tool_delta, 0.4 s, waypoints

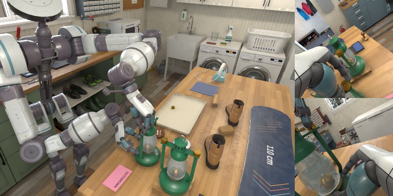R -14 719 733, 82 49 -30, -34 0 -94, 32, tips 28 22 153, 26 94 155, 9 54 91. L -2 542 664, 0 100 0, -88 0 48, 0, tips 6 -45 153, 38 -72 156, 9 -55 87. Base. Camera 772, 2 50 86, 100 -4 0

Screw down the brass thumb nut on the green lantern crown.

R489500509501497501499t493500500i496499500m500500500 L500496502500500500509t506509500i495492499m500500500 B501500500
